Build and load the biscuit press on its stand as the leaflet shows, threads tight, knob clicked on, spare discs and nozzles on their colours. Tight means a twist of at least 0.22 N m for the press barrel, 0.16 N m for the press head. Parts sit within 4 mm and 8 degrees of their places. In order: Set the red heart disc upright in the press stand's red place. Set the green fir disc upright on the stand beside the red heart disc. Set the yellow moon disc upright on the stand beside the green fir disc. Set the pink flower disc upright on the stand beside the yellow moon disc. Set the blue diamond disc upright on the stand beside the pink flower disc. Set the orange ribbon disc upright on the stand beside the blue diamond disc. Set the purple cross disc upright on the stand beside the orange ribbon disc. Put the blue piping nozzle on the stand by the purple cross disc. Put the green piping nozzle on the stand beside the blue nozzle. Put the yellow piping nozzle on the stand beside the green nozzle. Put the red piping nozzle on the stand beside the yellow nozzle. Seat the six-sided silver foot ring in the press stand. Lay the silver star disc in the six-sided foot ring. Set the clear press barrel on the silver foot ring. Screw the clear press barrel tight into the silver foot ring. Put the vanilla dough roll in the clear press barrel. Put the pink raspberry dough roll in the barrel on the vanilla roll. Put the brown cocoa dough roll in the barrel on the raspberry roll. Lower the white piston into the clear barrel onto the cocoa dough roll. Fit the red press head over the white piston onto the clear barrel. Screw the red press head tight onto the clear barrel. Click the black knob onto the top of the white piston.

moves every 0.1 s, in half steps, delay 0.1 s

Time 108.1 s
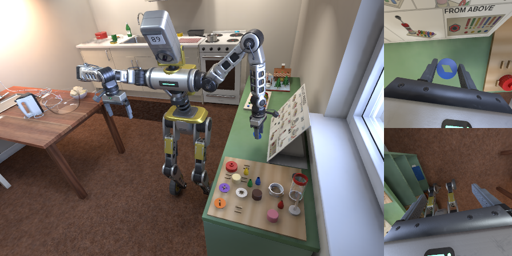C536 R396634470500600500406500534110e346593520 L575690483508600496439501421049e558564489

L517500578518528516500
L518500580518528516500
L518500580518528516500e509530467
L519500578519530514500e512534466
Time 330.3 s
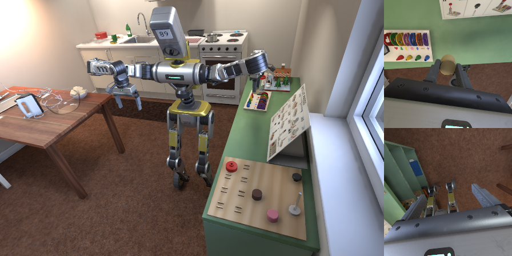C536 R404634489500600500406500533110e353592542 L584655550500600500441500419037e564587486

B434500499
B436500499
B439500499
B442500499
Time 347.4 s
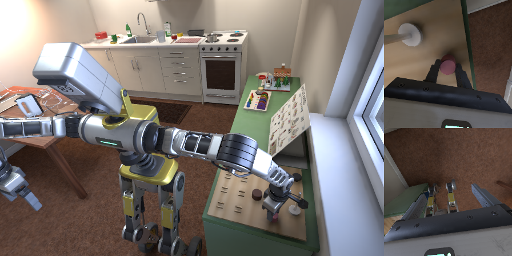C536 R352634350500600500406500534110e301592399 L561700368499600500425499434036e519591346

L488438513500486500500
L478422525502478501500
L472412533502470501500
L470408537500466500500e451464484
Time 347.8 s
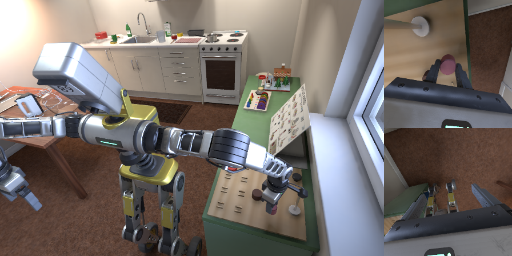C536 R352634350500600500406500534110e301592399 L558688371500600500432500427036e513584344

L468408539500464500500
L468408539500462500500
L467406541500462500500
L467406541501464502500e462486489
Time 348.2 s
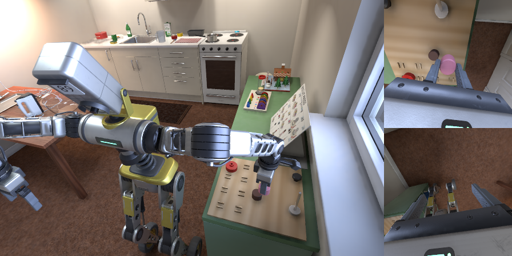C536 R352634350500600500406500534110e301592399 L551668379501600500454500411036e502576341

L468410539501464502500e472512475
L470414537501466502500e483526472
L473420534500468500500e492520483
L480438525500476500500e498508493
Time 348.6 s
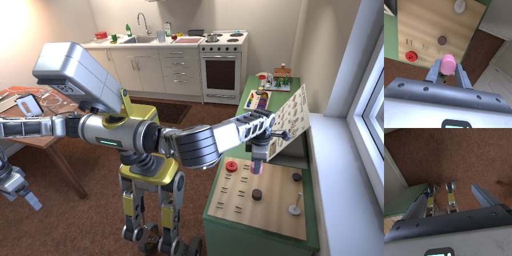C536 R352634350500600500406500534110e301592399 L544648387500600500479500402036e495577337

L487462517501484502500
L495482509
L499494504500498500500
hold
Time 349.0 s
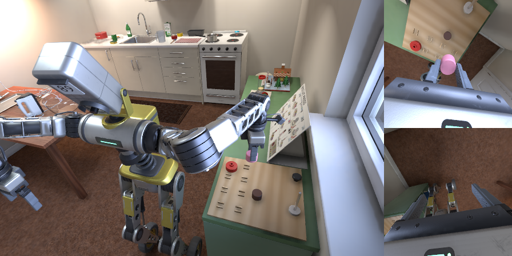C536 R352634350500600500406500534110e301592399 L541639391499600500492500400036e495578336

hold
hold
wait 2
L502502501
hold
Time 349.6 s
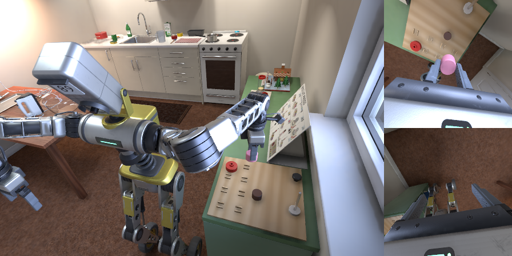C536 R352634350500600500406500534110e301592399 L541639391500600500492500400036e495577336

hold
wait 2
B497500500
B493500500
B487500500
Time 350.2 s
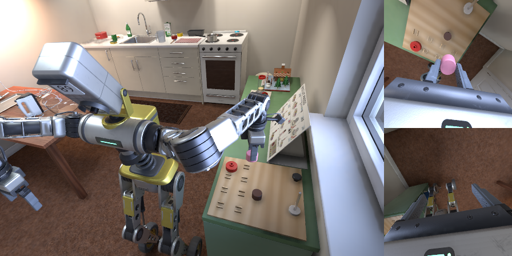C536 R352634350500600500406500534110e301592399 L542639391500600500492500400036e495577337

B482500500
B477500500
B472500500
B468500500
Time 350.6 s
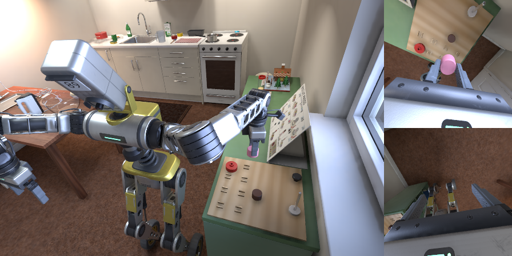C536 R355634357500600500406500534110e304592406 L544639398500600500492500400036e498578344

B463500500
B459500499
B454500499
B450500500
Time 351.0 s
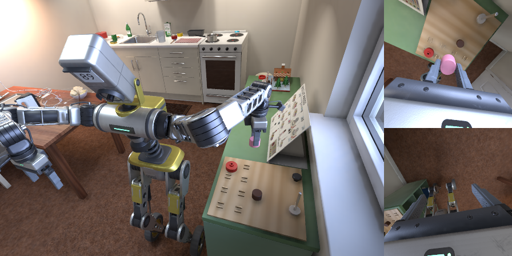C536 R360634371500600500406500534110e309592421 L549639413500600500492500400036e503578358

B446500500
B443500500
B440500500
B437500500
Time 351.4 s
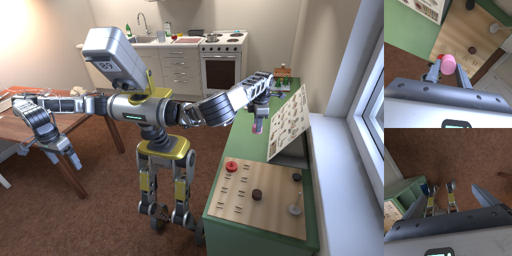C536 R368634393500600500406500534110e317592443 L557639434500600500492500400036e510577380

B434500499
B432500499
B430500500
B428500500
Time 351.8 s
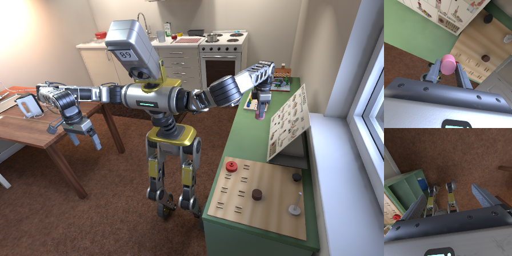C536 R377634420500600500406500534110e326592469 L567639461500600500492500400036e520577406

B426500499
B426500499
B425500500
B425500500
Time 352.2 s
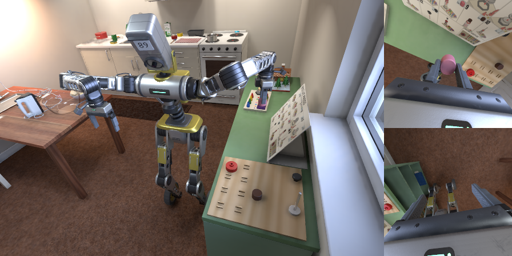C536 R387634446500600500406500534110e337592499 L576639487500600500492500400036e531577436

B425500500
B425500499
B426500499
B428500500
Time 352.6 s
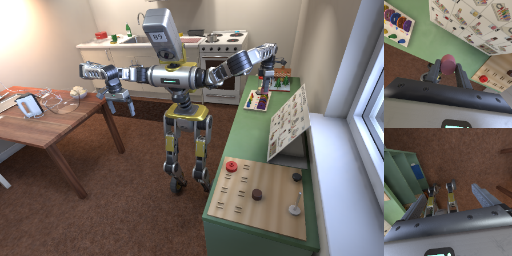C536 R399634480500600500406500534110e348592530 L588639521500600500492500400036e542577467

B429500500
B431500500
B433500499
B436500499
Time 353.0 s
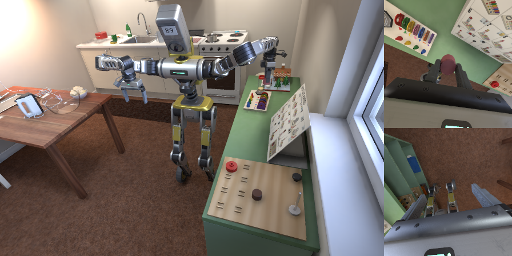C536 R410634510500600500406500534110e359592559 L599639550500600500492500400036e552577495

B438500500
B441500500
B445500500
B449500500
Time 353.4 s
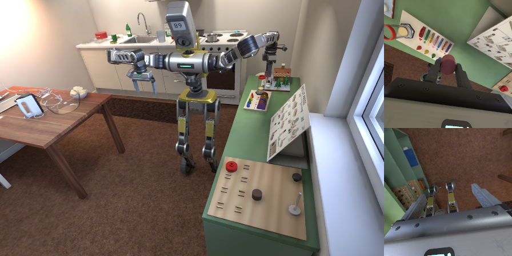C536 R419634535500600500406500535110e368592585 L608639575500600500492500400036e561577521

B453500500
B457500499
B461500499
B466500500
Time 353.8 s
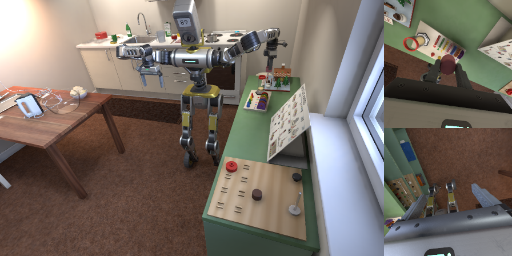C536 R426634555500600500406500535110e375592604 L615639595500600500492500400036e568577540

B471500500
B475500500
B480500500
B485500500
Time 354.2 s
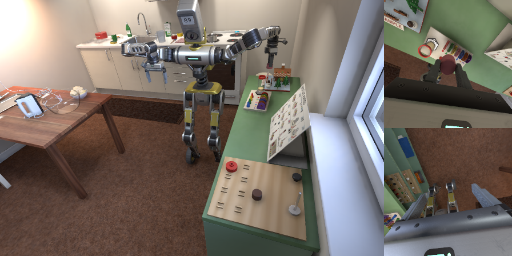C536 R430634567500600500406500535110e380592617 L620639607500600500491500400036e573577553

B491500500
B496500500
hold
hold
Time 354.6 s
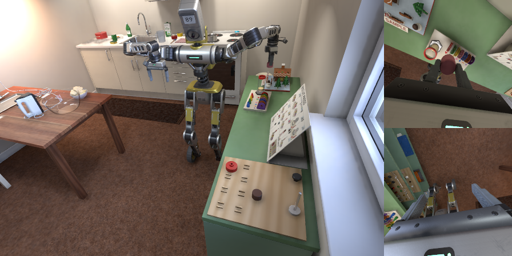C536 R432634571500600500406500535110e381592621 L621639611500600500492500400036e574577557

hold
hold
L497510512500494500500
L492524527500488500500
